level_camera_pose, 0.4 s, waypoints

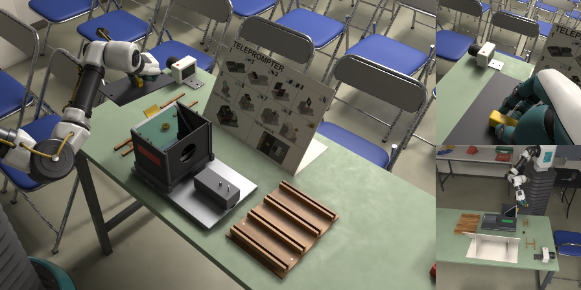R -237 793 1110, -31 90 29, 67 -1 75, 9, tips 15 32 124, 21 58 126, 1 56 124, -9 40 59, -21 39 54. Base. Camera 1067, 0 69 72, 100 0 0
R441698528469590529567499575009t500500500i500500500m500500500r500500500l500500500 B500500500

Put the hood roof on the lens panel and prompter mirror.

R441698527469590529567499575000t505539480i498478490m505485491l501500500 B477434502
